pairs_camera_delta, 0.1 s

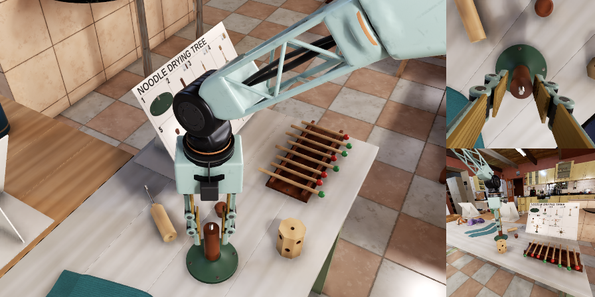R -26 178 915, 0 74 67, 100 -1 2, 45. Camera 856, 0 -74 -67

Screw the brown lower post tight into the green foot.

position x=+1 y=+0 z=+0 rotation rx=+0.0 ry=-1.1 rz=-0.8 grip=-26
